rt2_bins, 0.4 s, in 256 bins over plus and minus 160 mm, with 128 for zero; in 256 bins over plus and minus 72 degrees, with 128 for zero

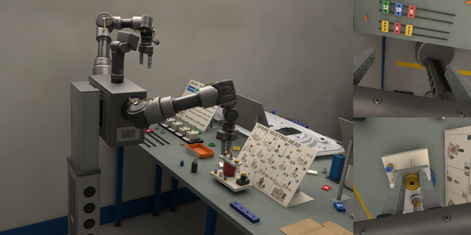R 539 -293 149, 0 0 -100, 99 11 0, 23. L 389 419 462, 0 0 -100, 0 -100 0, 110. Base. Camera -649 -1840 961, 47 82 -32, 88 -47 7

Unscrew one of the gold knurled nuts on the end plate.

0 128 128 127 128 128 128 174 128 128 128 128 128 128 0 128 128 128
